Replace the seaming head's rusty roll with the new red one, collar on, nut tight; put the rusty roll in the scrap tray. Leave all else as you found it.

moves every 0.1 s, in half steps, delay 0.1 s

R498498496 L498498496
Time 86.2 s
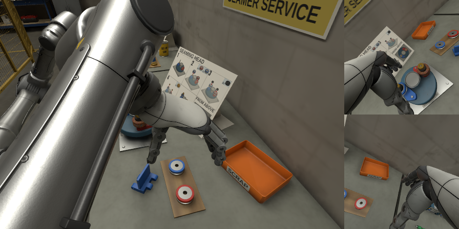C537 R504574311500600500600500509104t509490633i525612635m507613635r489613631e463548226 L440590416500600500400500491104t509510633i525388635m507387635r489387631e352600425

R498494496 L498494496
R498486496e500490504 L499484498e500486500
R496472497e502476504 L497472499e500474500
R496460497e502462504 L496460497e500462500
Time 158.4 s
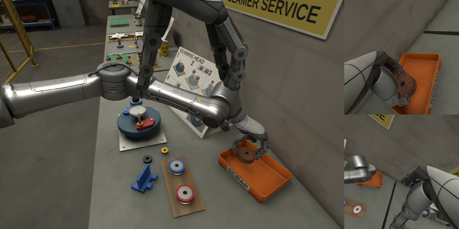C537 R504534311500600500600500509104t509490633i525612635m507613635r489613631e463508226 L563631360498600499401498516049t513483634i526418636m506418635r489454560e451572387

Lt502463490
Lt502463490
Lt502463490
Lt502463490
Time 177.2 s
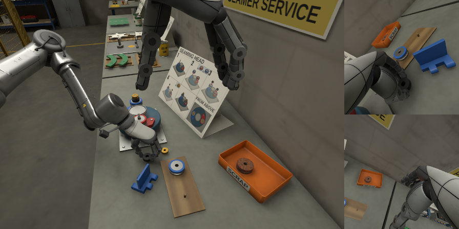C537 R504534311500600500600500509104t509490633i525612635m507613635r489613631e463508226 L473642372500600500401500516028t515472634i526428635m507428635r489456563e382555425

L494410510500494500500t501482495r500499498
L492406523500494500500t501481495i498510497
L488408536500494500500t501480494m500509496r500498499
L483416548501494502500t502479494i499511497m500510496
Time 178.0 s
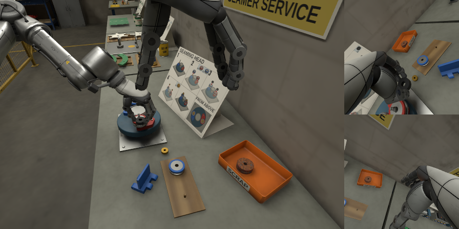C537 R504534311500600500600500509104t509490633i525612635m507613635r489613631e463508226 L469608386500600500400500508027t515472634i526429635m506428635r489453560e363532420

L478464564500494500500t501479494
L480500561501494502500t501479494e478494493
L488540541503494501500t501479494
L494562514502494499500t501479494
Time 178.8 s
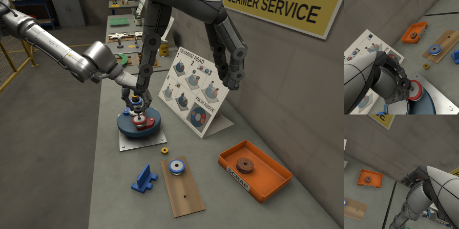C537 R504534311500600500600500509104t509490633i525612635m507613635r489613631e463508226 L464611403500600500400500502027t515472634i526429635m507428635r489453560e357528417

Lt501479494
L499498498t501479494
Lt501479494
L500502496t501479494
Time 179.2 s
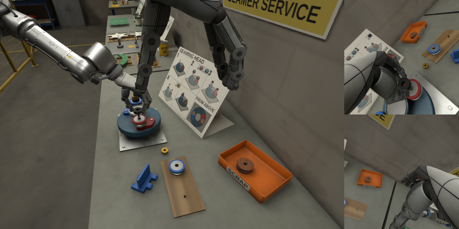C537 R504534311500600500600500509104t509490633i525612635m507613635r489613631e463508226 L464612402500600500400500502027t515472634i526429635m507428635r489453560e357528417

L500506496t501479494i497511497
L500508496t501479494
L498508496t501479494
L498510496t501479494
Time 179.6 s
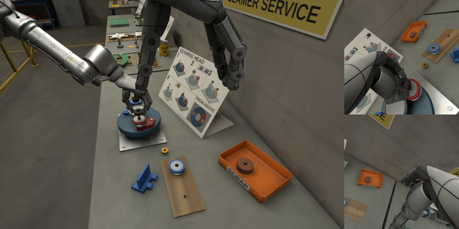C537 R504534311500600500600500509104t509490633i525612635m507613635r489613631e463508226 L464614402500600500400500502028t515472634i525428635m506428635r489453560e358529418

L498510496t501479494i499511497
L497508499t501479494
L497508499t501479494
L497508499t501479494
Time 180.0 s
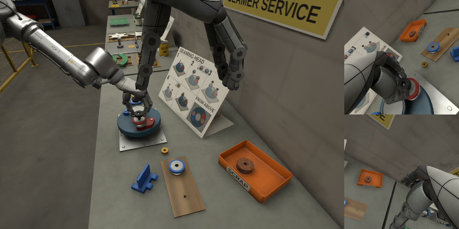C537 R504534311500600500600500509104t509490633i525612635m507613635r489613631e463508226 L464616402500600500400500502028t515472634i526429635m506428635r489453560e359530418

L498510496t501479494
L498510496t501479494
L499508498t501479494
L499510498t501479494
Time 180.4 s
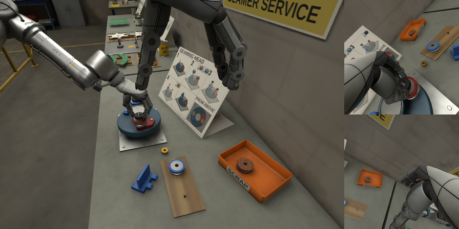C537 R504534311500600500600500509104t509490633i525612635m507613635r489613631e463508226 L464618402500600500400500502027t515472634i526429635m506428635r489453560e359530419

L498508496t501479494
L498504496t501479494
Lt501479494
Lt501479494
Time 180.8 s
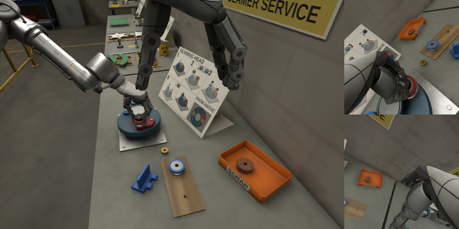C537 R504534311500600500600500509104t509490633i525612635m507613635r489613631e463508226 L464620402500600500400500502027t515472634i526429635m506429635r489453560e360531419

Lt501479494
L499498498t500484496i499508498m500507497
Lt500495499i499503499m500503499
L499498498500498500500t500501500i500499500m500499500
hold
Li500499500m500499500
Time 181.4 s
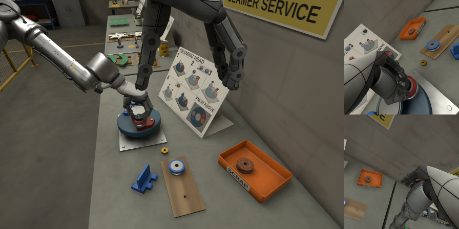C537 R504534311500600500600500509104t509490633i525612635m507613635r489613631e463508226 L464620402500600500400500501031t514475634i526428635m506427635r489453560e360531419

L496498497500502500500t500500499i500499500m500499500
L496492497t500502500i500497500m500497500
L499466498t499506500i500492500m500492500r500501503
L498438496t499505500i500493500m500493500r500503506
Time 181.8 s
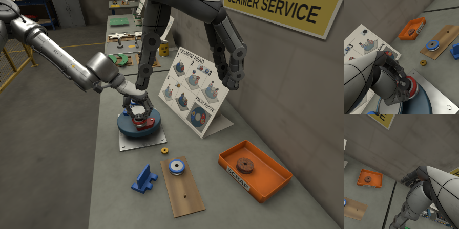C537 R504534311500600500600500509104t509490633i525612635m507613635r489613631e463508226 L464618402500600499400500502037t514477634i526424635m506424635r489453561e359530419

L497422495502492499500t500502500r500503507
L501420493500484500500r500502507
L517434482500482500500
L537458467501480502500r500500503
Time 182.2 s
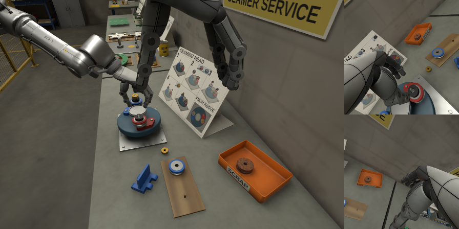C537 R503534311500600500600500509104t509490633i525612635m507613635r489613631e463508226 L466602401500600500400500493044t514479634i526419635m506419635r489457570e356527417

L549504456501480502500
L553546451500482500500r500500501
L551566452500482500500
L550568453502480499500
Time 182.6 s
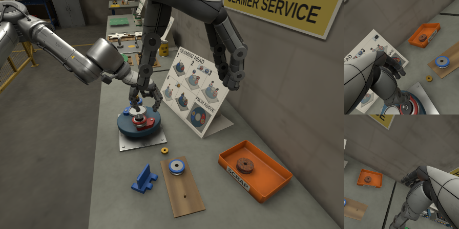C537 R504534311500600500600500509104t509490633i525612635m507613635r489613631e463508226 L477609391499600499402499478044t514479634i526419635m506419635r489457571e372538422

L547570452501480497500e593572513
L542574455501482497500e588576507
L535580463502482499500e579576503
L525584475500482500500e564574497
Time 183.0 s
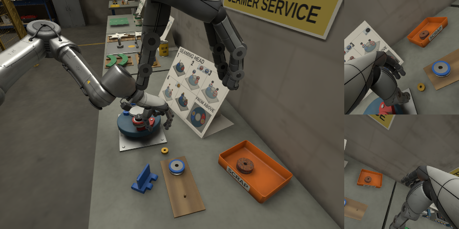C537 R504534311500600500600500509104t509490633i525612635m507613635r489613631e463508226 L486622383500600500406500466044t514479634i526419635m506419635r489457571e386550424

L514576483500482500500e549564494
L504558491502482499500
L500530496
L498508496502496499500
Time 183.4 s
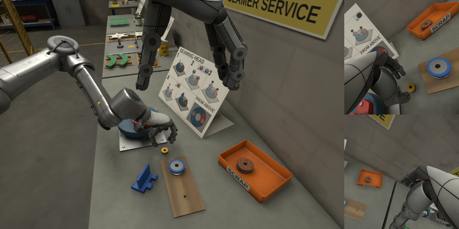C537 R504534311500600500600500509104t509490633i525612635m507613635r489613631e463508226 L489637381500600500411500454044t514479634i526419635m506419635r489457571e397563423

hold
hold
L499520498t500499500i500501500m500501500
L499540498
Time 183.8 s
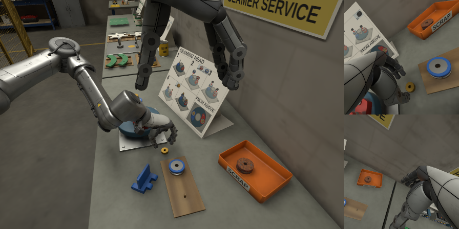C537 R504534311500600500600500509104t509490633i525612635m507613635r489613631e463508226 L489639381500600500412500453043t514479634i526419635m506419635r489457571e398565423

L499546498t500492499i499504500m500504499r500500499
L499538498t500498500i500502500m500502500r500500501
L496522497t500495500i500503500m500503500r500500499
L496506497t501489498i500506499m500506499r500500497
